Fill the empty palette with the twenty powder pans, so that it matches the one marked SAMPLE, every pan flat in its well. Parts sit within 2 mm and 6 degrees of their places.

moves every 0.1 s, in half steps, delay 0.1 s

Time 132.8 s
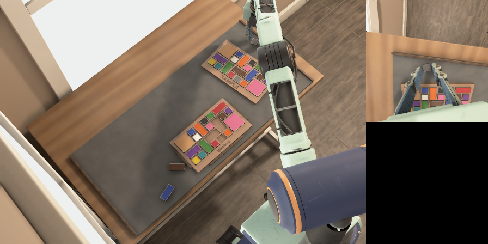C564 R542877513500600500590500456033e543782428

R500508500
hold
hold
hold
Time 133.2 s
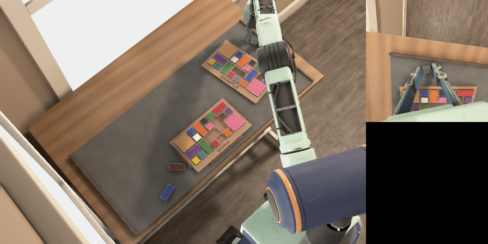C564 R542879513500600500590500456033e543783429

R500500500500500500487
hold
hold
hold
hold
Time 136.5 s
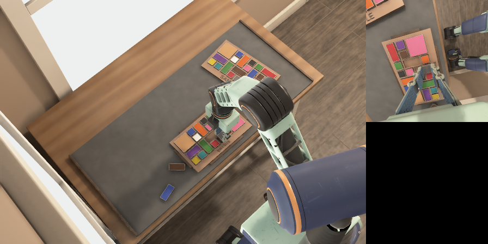C564 R507874414500600500567500425023e527731368

hold
R498500500
R498500500
hold
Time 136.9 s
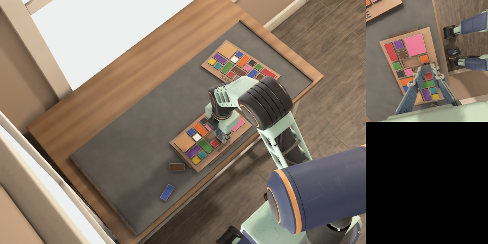C564 R507875414500600500566500425023e527731369

hold
R500506500
R500514500
R500514500
R500508500
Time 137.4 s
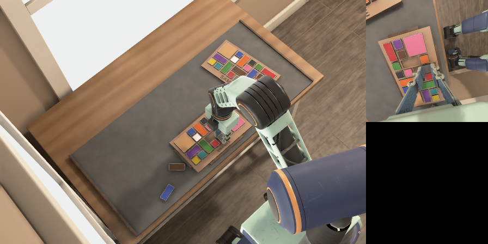C564 R507877414500600500566500425023e526732370

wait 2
R500500500
hold
R500500500500500500510
R500500500500500500509
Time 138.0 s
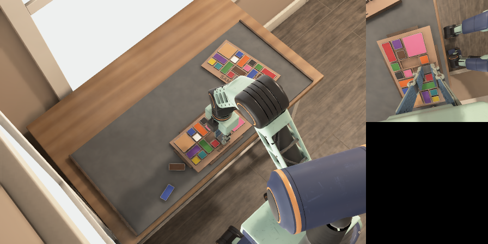C564 R507877414500600500566500425023e525733370

hold
hold
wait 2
R500494500
R497486496
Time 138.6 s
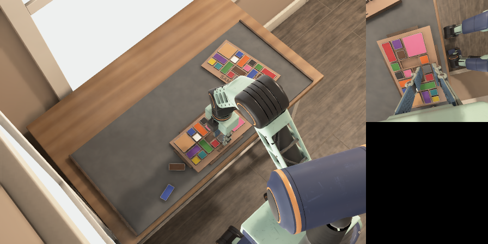C564 R507877414500600500566500425033e525733370

R487478484500498500500
R474474471500496500500
R454480452500492500500
R441490438500490498500
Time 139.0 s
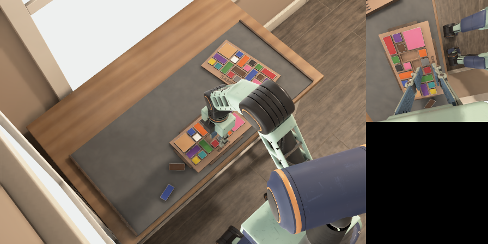C564 R503872409500600500568500427033e527730366

R433496432500488498500
R431498430500488500500
R433500430500488502500
R433502430498490500500
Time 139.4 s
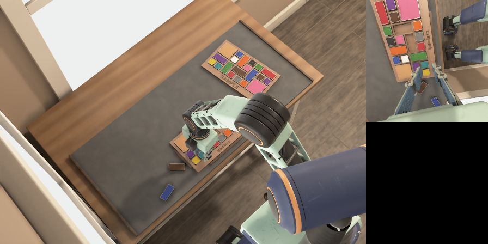C564 R488871395501600501574500433033e524730358

R431500430498490500500
R431500432498488502500
R433502432498488502500
R433504432500488500500
